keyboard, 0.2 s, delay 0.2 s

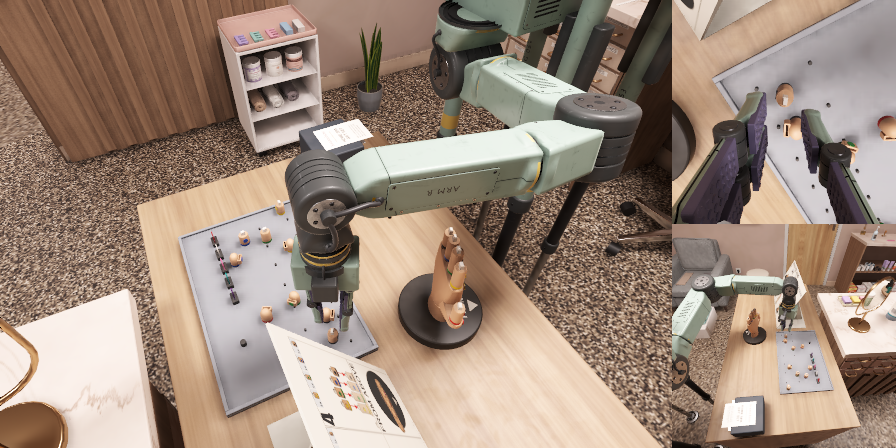R -26 565 339, 1 100 0, -100 1 4, 25. Base. Camera 658, -3 74 67, 100 3 0

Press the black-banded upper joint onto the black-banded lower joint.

> f8 e1
